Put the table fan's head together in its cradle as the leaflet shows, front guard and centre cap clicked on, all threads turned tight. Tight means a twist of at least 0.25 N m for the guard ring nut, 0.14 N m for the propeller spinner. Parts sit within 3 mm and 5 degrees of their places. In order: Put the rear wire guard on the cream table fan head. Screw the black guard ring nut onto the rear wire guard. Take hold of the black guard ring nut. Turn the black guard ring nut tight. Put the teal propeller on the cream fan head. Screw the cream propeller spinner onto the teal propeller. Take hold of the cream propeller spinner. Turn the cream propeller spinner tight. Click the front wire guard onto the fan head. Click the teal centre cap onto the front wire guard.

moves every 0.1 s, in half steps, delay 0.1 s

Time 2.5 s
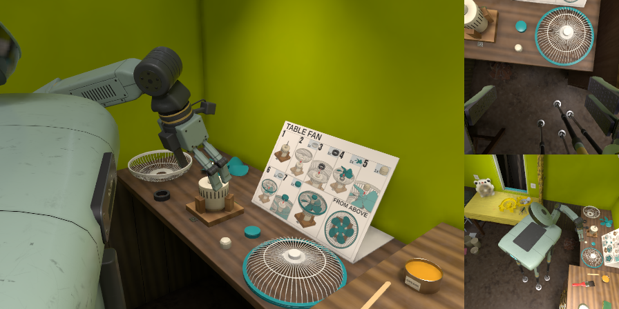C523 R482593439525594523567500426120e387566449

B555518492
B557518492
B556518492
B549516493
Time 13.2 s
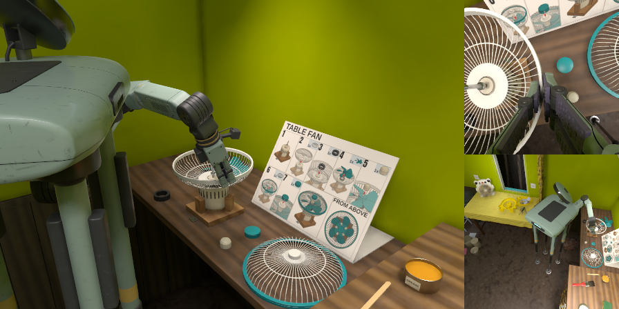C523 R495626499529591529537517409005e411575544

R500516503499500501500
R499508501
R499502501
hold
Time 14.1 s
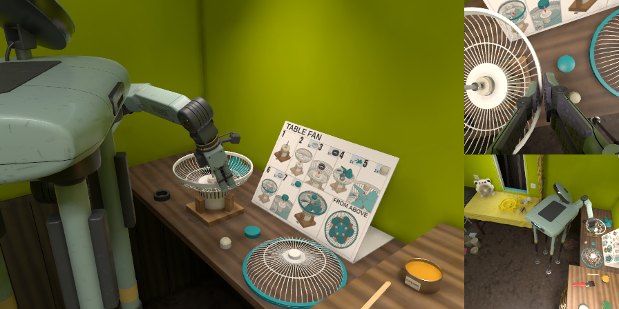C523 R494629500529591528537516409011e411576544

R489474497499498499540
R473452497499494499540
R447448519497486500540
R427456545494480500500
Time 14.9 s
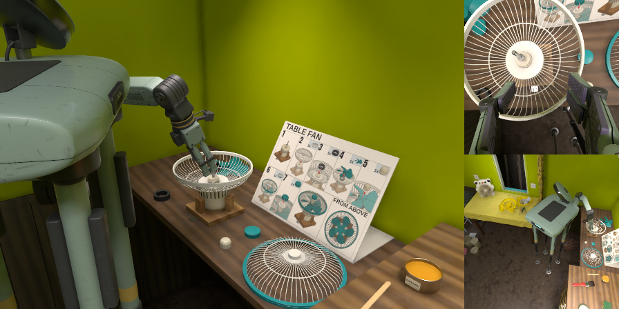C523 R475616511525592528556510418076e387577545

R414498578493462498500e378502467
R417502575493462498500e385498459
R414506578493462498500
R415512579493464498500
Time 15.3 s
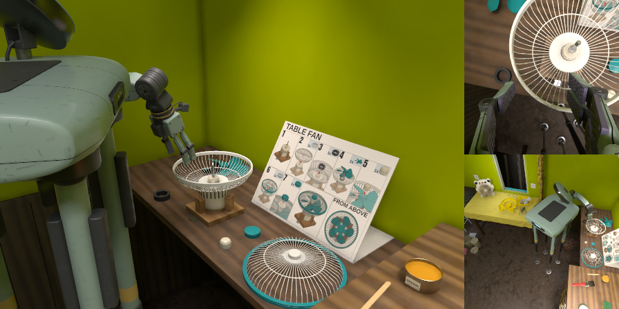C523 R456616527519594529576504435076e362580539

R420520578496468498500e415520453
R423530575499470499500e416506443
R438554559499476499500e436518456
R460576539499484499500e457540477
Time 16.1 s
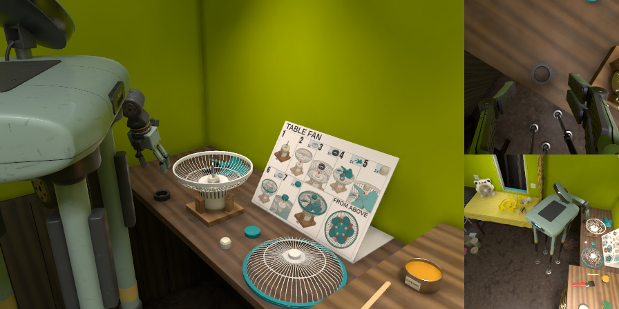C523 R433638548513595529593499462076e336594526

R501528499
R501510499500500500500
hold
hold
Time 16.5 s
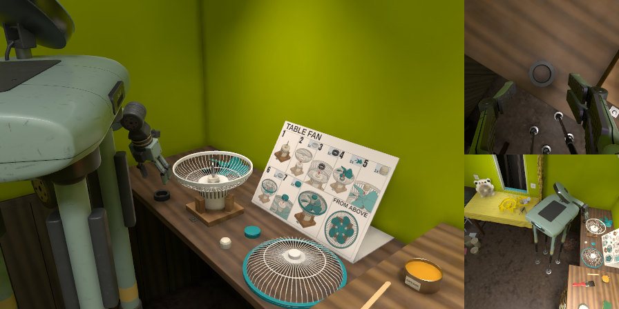C523 R433646548513595529593499462076e336597526

R504510510491500505500
R507522520481500509500
R510530523475500512500
R509532519473500511500
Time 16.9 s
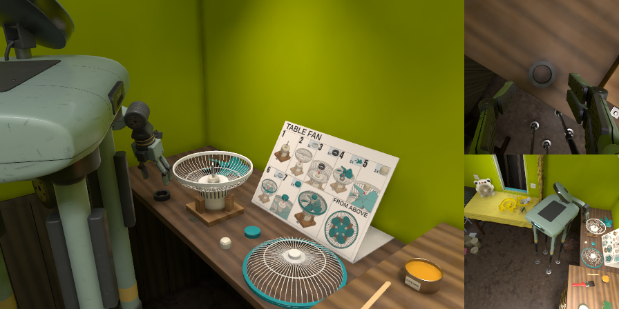C523 R434648550509597523593500462076e338597528

R506538516471502513500
R505544512473502511500
R503548506483500508500
R501548501
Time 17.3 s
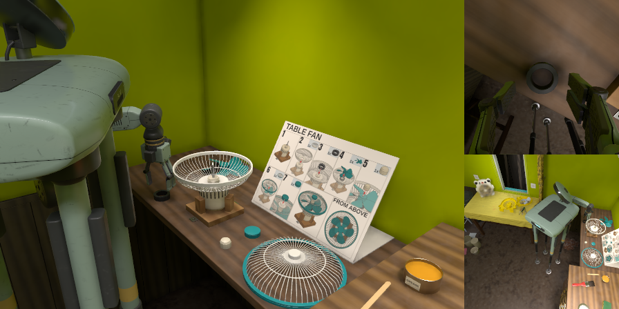C523 R435656554501600502592500462076e346600535

R500538500
R500528500
R500516500
R500506500
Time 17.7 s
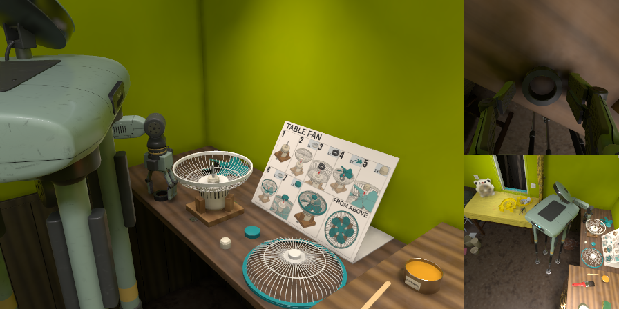C523 R435664554500600500592500462076e347604536

hold
hold
R500500500500500500460
R500500500500500500460
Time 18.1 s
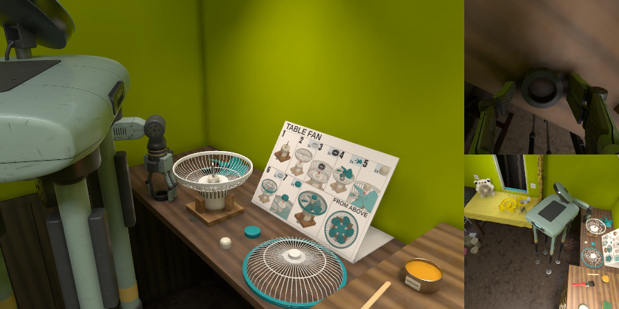C523 R435665554500600500592500462076e347605535

R500500500500500500460
R500500500500500500460
R500500500500500500460
R500500500500500500490
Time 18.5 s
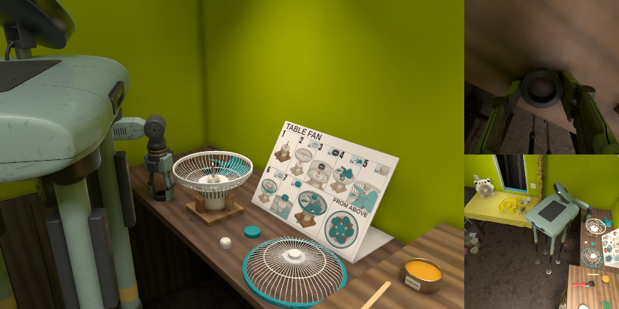C523 R435665554500600500592500462057e347605535

R500500500500500500490
R500500500500500500490
R500486500
R500460500
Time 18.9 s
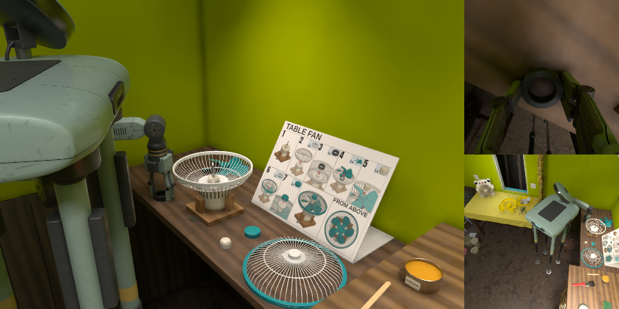C523 R435665554500600500592500462056e347604535

R500432500
R500412500e501462499
R500398500500502500500e507456499
R503396497499504501500
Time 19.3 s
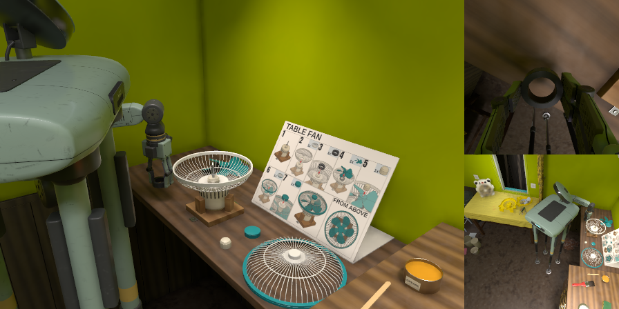C523 R435649554500600500592500462056e347598535

R513396494499510501500e520428498
R526400487500516500500e529414496
R544408477500520500500
R558420469500522500500
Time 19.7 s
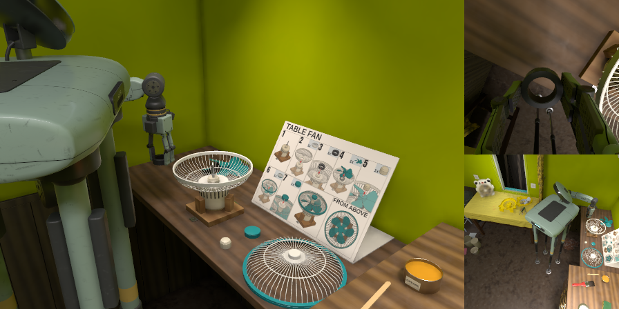C523 R439627552500600500589500454056e351584535

R571436462499524501500
R580452457500524500500
R587466453500524500500
R590476451500524500500
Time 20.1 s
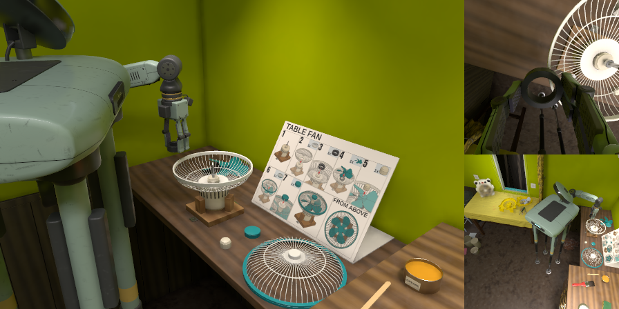C523 R455614543499600500579501439056e365574538

R590490451499524499500e591494520
R593500451500522497500e595510522
R586520455499518499500e590518519
R571544462500514500500
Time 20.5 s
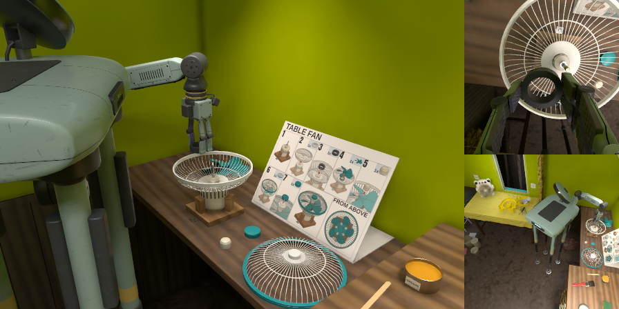C523 R475613533499600500568500426056e385572543

R546564477501508499500
R520576490
R503572497
R497558500499500499500
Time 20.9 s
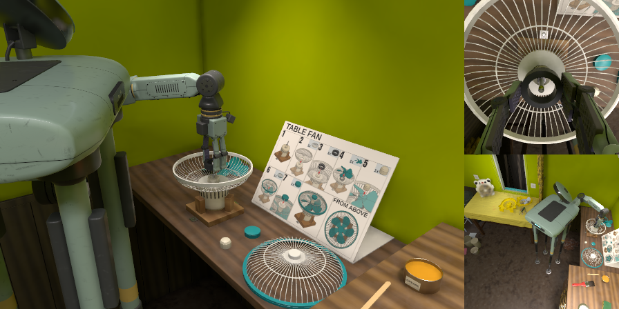C523 R484627529499600501564501423056e396577545

R499536501
R499516501
hold
hold
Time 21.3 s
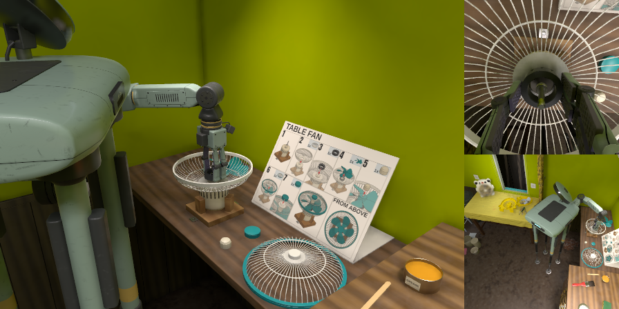C523 R483633529500600500564500423056e395581547

hold
R500502500
R501506501
R501510501
R501510501
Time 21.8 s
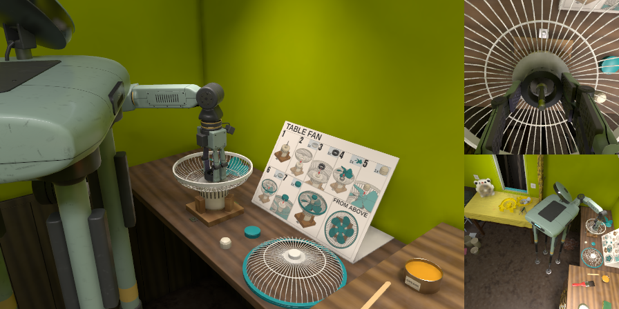C523 R483634529500600500564500423056e395581547

R500510500
R500510500
R500500500
hold
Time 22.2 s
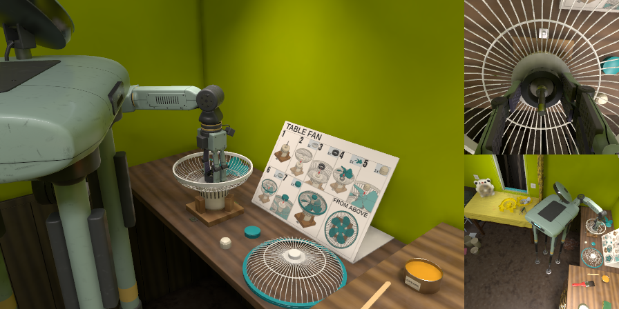C523 R483635529500600500564500423056e395582547

hold
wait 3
R500500500500522500500
R499502499500548500500
R499502499500580500500
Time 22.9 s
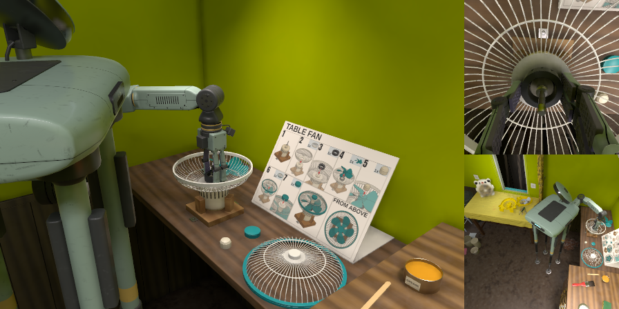C523 R483635529500600500559500419056e395582547

R499502499500604500500
R499502499500616500500
R499502499500618500500
R499502499500618500500e501508501
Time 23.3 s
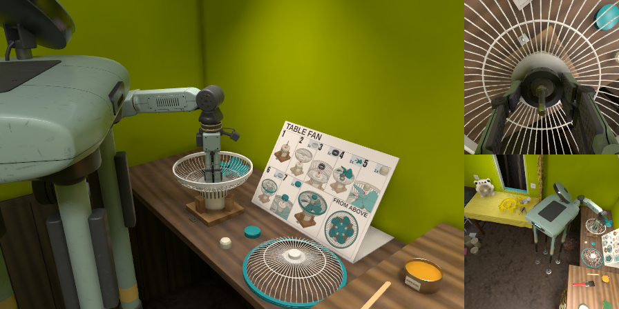C523 R483636529500600500494500400056e396587548

R497502500500618500500e497500500
R497502500500618500500
R497502500500618500500e500502500
R497502500500618500500e496492498
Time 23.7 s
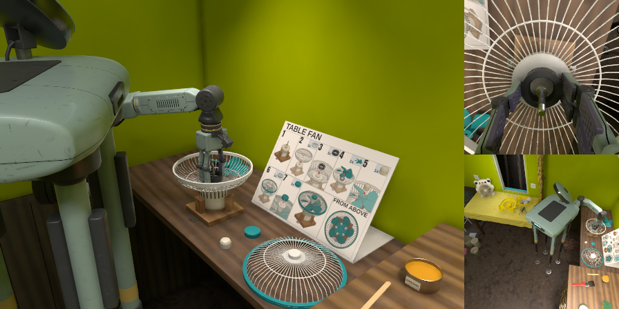C523 R483636529500600500420500440056e396589549

R497502500500616500500
R497502500500616500500e503506500
R497502500501616501500e499492499
R497502500501618501500
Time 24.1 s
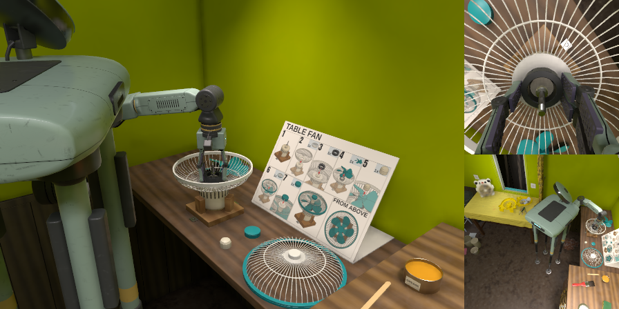C523 R483636529500600500402500522056e396589549

R497502500501618501500e501508501
R497502500500616503500e499492499
R497502500500612503500
R497502500501596501500
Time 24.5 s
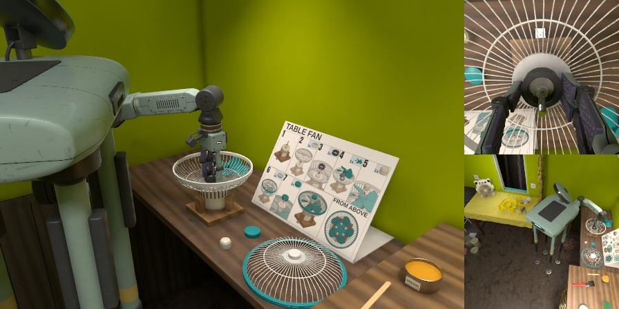C523 R483636529500600500454500589056e396589549

R499502501501576501500
R499502501501542501500
hold
hold
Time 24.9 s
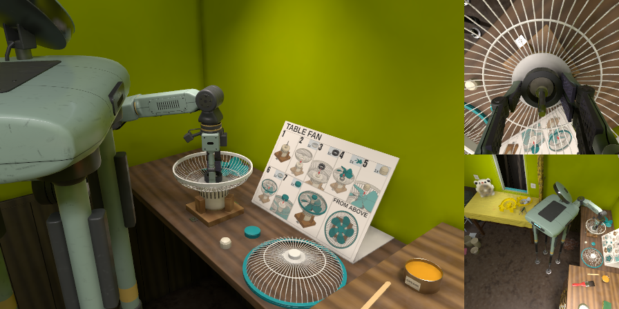C523 R483636529500600500506500600056e397592549

hold
R496502501501500501512
R496502501501496501500
R496504501501476501500
R496504501501454501500
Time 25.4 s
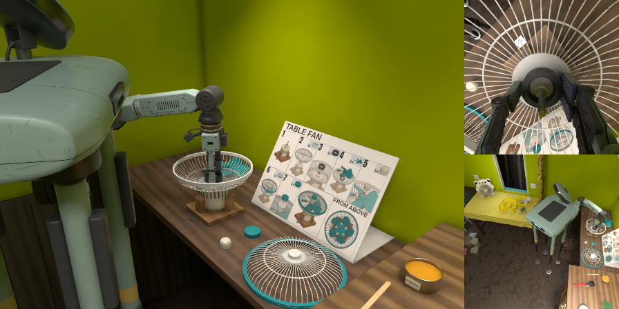C523 R483636529500600500505500600056e397592549

R497504503501424501500
R499502501501400501500
R500498500500390500500
R500498500500390500500
